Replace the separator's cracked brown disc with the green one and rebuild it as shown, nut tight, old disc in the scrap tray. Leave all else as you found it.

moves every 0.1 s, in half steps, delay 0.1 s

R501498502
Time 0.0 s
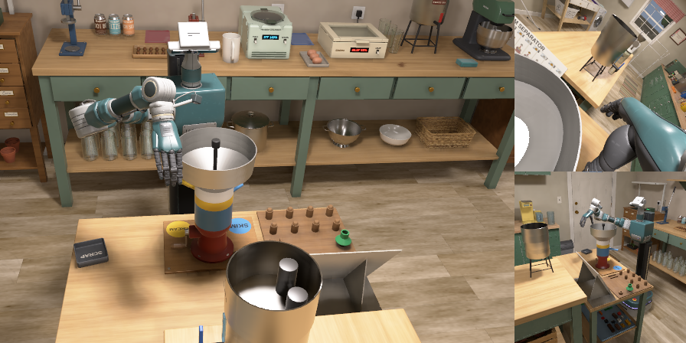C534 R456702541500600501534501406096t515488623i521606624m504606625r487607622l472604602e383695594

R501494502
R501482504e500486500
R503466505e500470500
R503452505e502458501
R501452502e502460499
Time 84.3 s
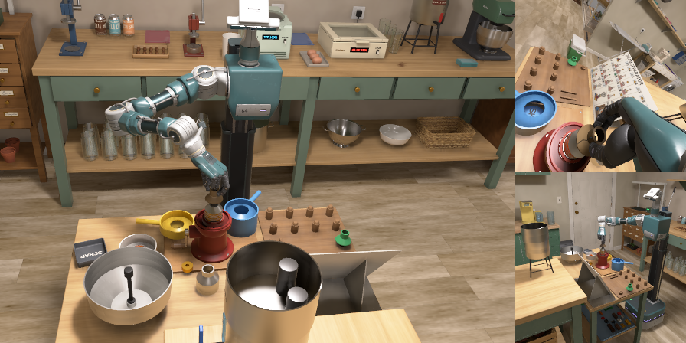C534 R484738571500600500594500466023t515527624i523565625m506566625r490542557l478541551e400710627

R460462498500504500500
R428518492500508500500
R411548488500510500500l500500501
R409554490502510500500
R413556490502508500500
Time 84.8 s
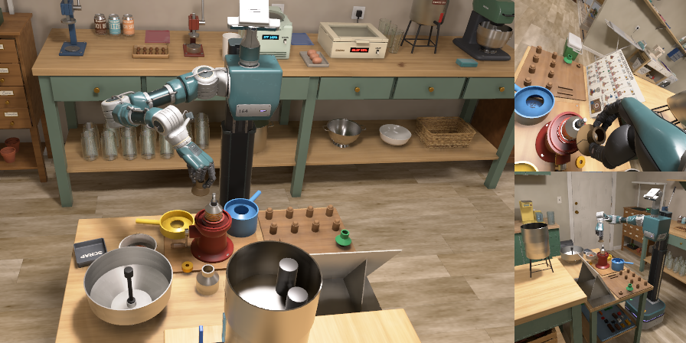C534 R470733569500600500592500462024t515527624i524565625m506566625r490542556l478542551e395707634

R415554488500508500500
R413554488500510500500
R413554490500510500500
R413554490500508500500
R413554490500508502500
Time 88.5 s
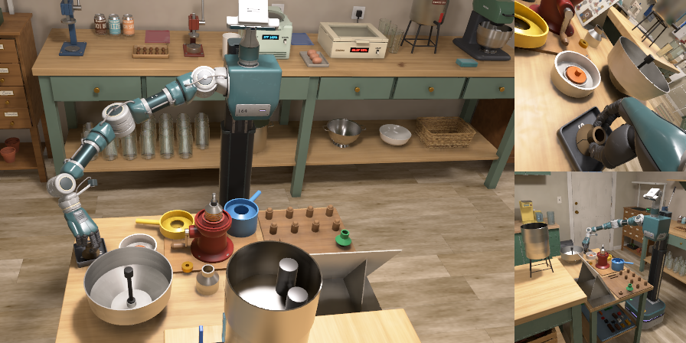C534 R383795557498600499576501436024t515527624i523566625m506566625r490543556l478542551e394720642

Rt500499500i500501500m500501500
Rt500499500i500502500m500502500
R502500502t500498500i500503500m500503500
Rt500497500i500503500m500503500
Ri500504500m500504500r500499501l500500501
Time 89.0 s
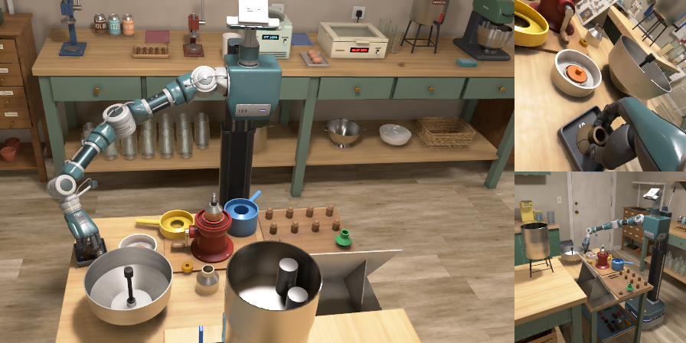C534 R383796557498600499576501436029t515524624i524568625m507568625r490543556l478542551e394721641

R504494504t500499500m500502500r500498503l500499501
R502476504t500495500i500506500m500506500r500499503l501498505
R502452504r500498506l500499503
R502424504r500499505l500499502e481464510
R504406504r500500504l500500502e480458516
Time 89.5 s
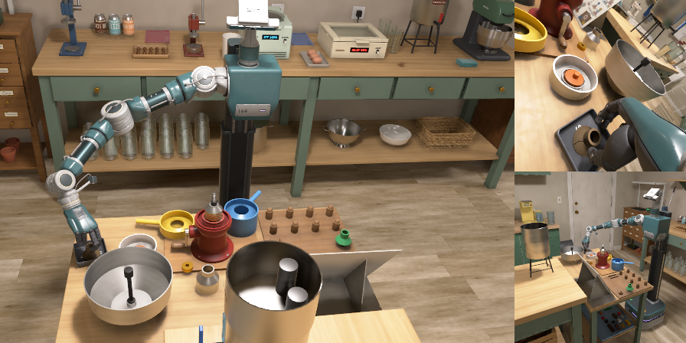C534 R383789557498600499577501436041t515519624i524575625m507575625r490541561l478540555e393719643

R506396505r500500502e482460517
R514394503r500500502e485462511
R536404499500498498500l500500502e491468513
R565422496r500500502
R589452492498496498500
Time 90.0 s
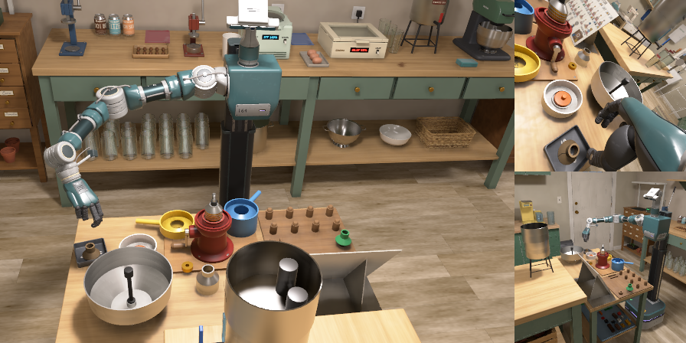C534 R389763556499600499577500436043t515518624i524575625m507576625r490541565l478540558e387707648

R603478489498496498500l500500501
R609496490498496496500
R609500490498496496500
R609502490498496496500l501499501
R609500490498496498500
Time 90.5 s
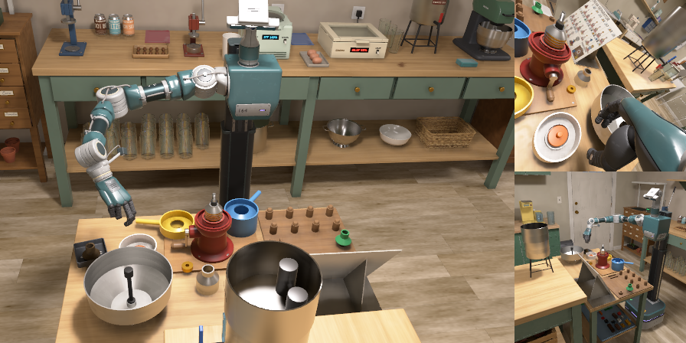C534 R416759553501600498579498439043t515518624i524576625m507576625r490541566l478540559e387707648

R609500490498496498500e514512473
R609500490498496496500
R609500490498496496500
R609500490498496498500
R609500490496496498500
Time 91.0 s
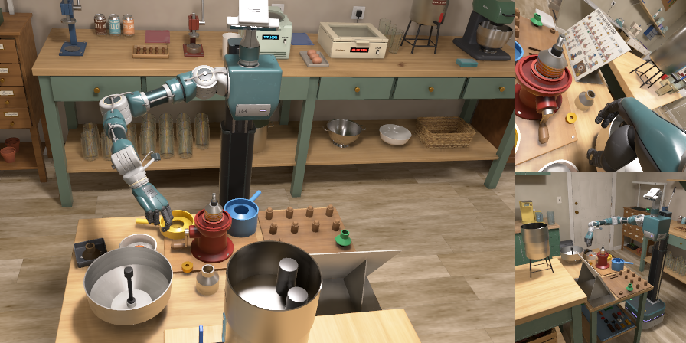C534 R445760550504600497581495442043t515518624i524576625m507576625r490541566l479539560e392711640

R609500492
R609500494498498496500
R609500496498496496500e538514455
R608500500498496498500
R610500504498496498500
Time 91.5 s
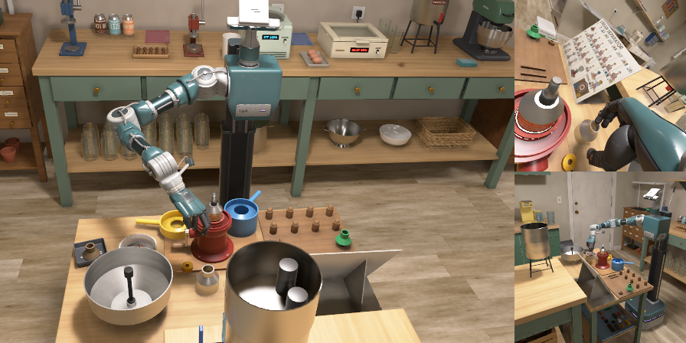C534 R474761547506600496583493444043t515518624i524576625m507576625r490541566l479539560e401716628

R610500510498496496500
R607500514496496496500
R607500518496496498500
R609502522498496498500
R608502526498496496500e553512467
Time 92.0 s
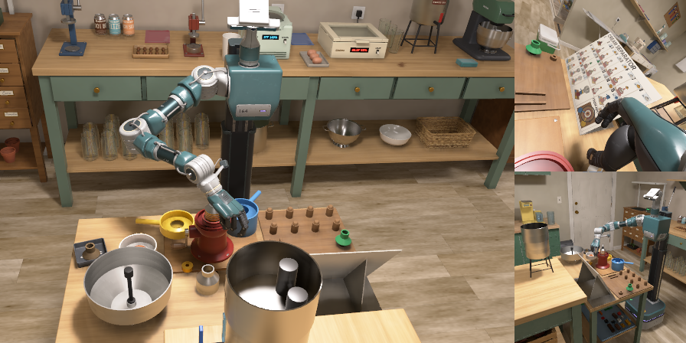C534 R503761550509599494585489448043t515518624i524576625m507576625r490541566l479539560e414721617

R606500529
R603500535498496498500
R603500539498496498500
R603502539498496496500
R603500541498496496500
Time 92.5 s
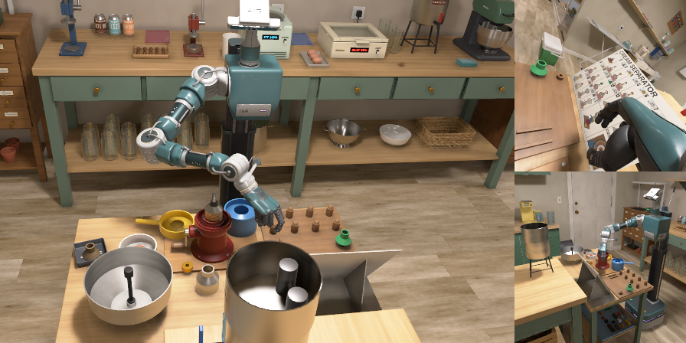C534 R531761558512599494586487451043t515518624i524576625m507576625r490541566l479539560e430725609

R601502541498496498500
R603502543498496498500e572510480
R603502543498498498500e576508483
R601500541496498496500e579512489
R601500541498496496500e581512493
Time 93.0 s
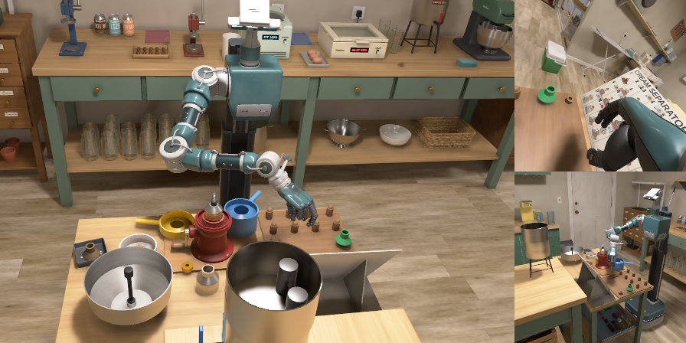C534 R559762569514599493587484454043t515518624i524576625m507576625r490541566l479539560e449728604

R601502543498496498500e585510497
R603502543498496498500e588508502
R603502543498496496500e588506506
R599512541498496496500e585508512
R593528538e583512519
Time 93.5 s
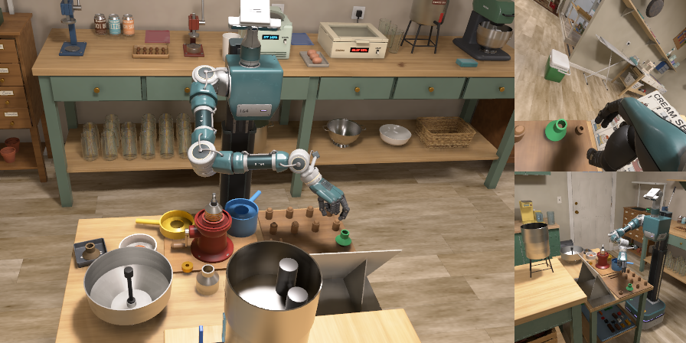C534 R586763580517598492588481457043t515518624i524576625m507576625r490541566l479539560e472731603

R574554531498498498500e564520524
R550572523e541512516
R523570512e520500504
R508550505e506492499
R500526502e500494498
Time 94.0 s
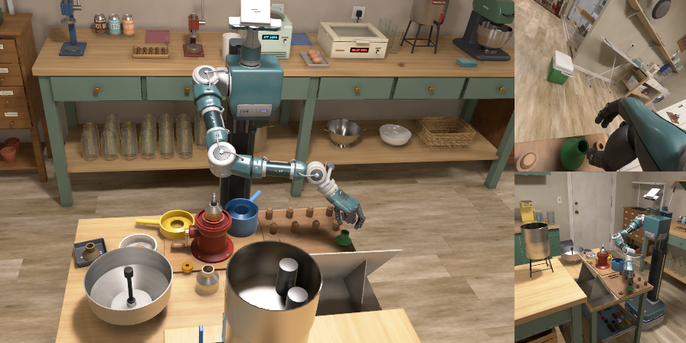C534 R601778586518598492589480458043t515518624i524576625m507576625r490541566l479539560e487733607

hold
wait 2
R500500502
hold
R498502502
R498502500
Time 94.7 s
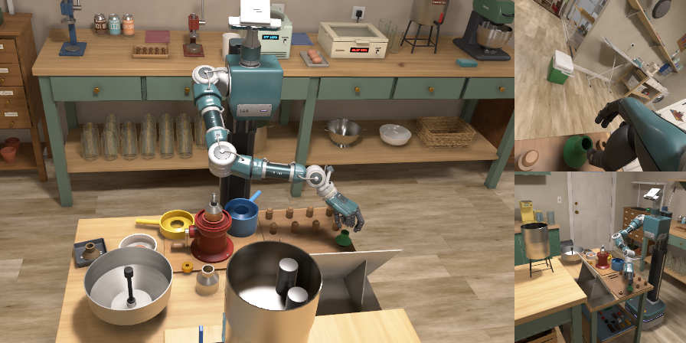C534 R600780585519598492589480458043t515518624i524576625m507576625r490541566l479539560e487732607

hold
hold
hold
R499504510
R497510516t500502500i500498500m500498500
R497520512t501504500r500500499l500500499
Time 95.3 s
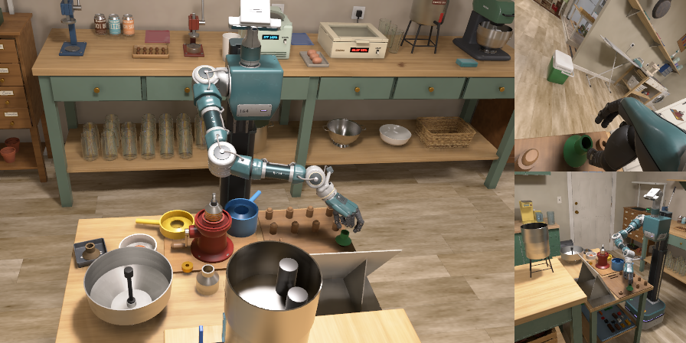C534 R600781586519598492589480458043t515518624i524576625m507576625r490541566l479539560e487733607

R500528504t500502500r500499500l500501500
R500532502t500504500i500499500m500499500r500500499l500500499
R500528502t500502500i500498500m500498500r499500500l500500501
R500518502t500504500i500496500m500495500
R500510502t500504500i500496500
